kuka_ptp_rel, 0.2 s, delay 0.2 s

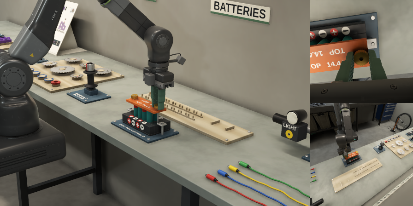R joints 17 38 94 0 48 166, 480 -194 108, -1 0 -100, -5 -100 0, 24. Torso joints 503. Camera -532 -1463 693, 58 74 -34, 79 -62 1

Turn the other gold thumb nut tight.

PTP_REL {A1 0.09, A2 -0.02, A3 -0.14, A4 0.28, A5 0.19, A6 -0.15}
GRIP(39.3)
